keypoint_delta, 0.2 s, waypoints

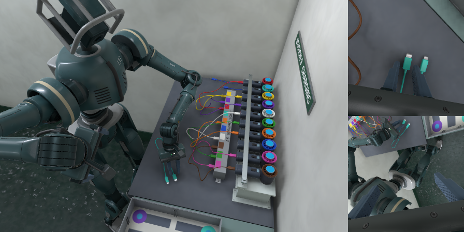R -210 542 420, 4 81 59, -30 57 -76, 110. L -8 978 657, 11 94 -33, -95 0 -30, 25. Base. Camera 1012, -1 69 72, 100 1 0

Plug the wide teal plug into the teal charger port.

R500500500 L499515496500500502500500501
